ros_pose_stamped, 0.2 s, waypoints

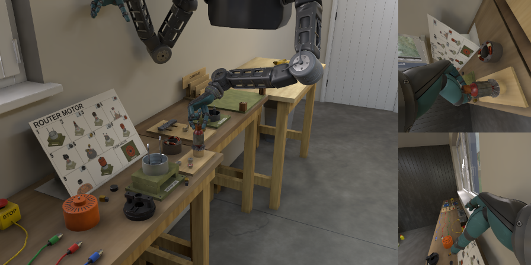R 468 -343 1402, 55 51 -66, 82 -50 29, 96, tips 15 -12 123, 21 106 124, 4 106 125, -13 107 122. L 360 -52 980, 58 34 -74, -51 86 0, 11, tips 15 -29 124, 15 -64 125, 6 -44 70, -10 -41 61. Base. Camera 1564 589 1548, -81 -43 -40, -47 89 -1
right_pose: {position: {x: 0.4680, y: -0.3428, z: 1.4015}, orientation: {x: -0.765, y: -0.496, z: -0.405, w: 0.072}}
right_gripper: {position: 0.0960}
right_thumb: {thumb_x: 0.0149, thumb_y: -0.0120, thumb_z: 0.1231}
right_index: {index_x: 0.0211, index_y: 0.1056, index_z: 0.1242}
right_middle: {middle_x: 0.0039, middle_y: 0.1063, middle_z: 0.1253}
right_ring: {ring_x: -0.0126, ring_y: 0.1067, ring_z: 0.1216}
left_pose: {position: {x: 0.3599, y: -0.0521, z: 0.9802}, orientation: {x: -0.245, y: 0.900, z: 0.094, w: 0.347}}
left_gripper: {position: 0.0105}
left_thumb: {thumb_x: 0.0154, thumb_y: -0.0286, thumb_z: 0.1242}
left_index: {index_x: 0.0151, index_y: -0.0640, index_z: 0.1252}
left_middle: {middle_x: 0.0062, middle_y: -0.0442, middle_z: 0.0696}
left_ring: {ring_x: -0.0098, ring_y: -0.0405, ring_z: 0.0612}
base: {forward: 0.0000, left: 0.0000, turn_left: 0.000}

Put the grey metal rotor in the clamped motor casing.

left_pose: {position: {x: 0.3599, y: -0.0521, z: 0.9822}, orientation: {x: -0.246, y: 0.900, z: 0.093, w: 0.347}}
left_gripper: {position: 0.0000}
left_thumb: {thumb_x: 0.0173, thumb_y: -0.0511, thumb_z: 0.1168}
left_index: {index_x: 0.0185, index_y: -0.0420, index_z: 0.1169}
left_middle: {middle_x: 0.0061, middle_y: -0.0442, middle_z: 0.0676}
left_ring: {ring_x: -0.0098, ring_y: -0.0405, ring_z: 0.0593}
